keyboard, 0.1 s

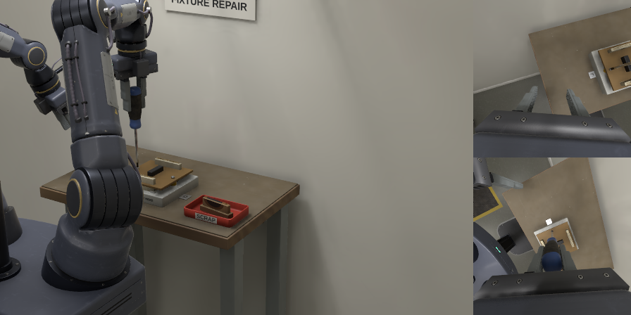R -241 561 1766, -1 100 1, 76 0 65, 29. L -410 650 1853, 34 91 25, 60 0 -80, 58. Base. Camera 769, 0 37 93, 100 0 0

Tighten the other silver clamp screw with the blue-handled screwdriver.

R> w1 e12 x29
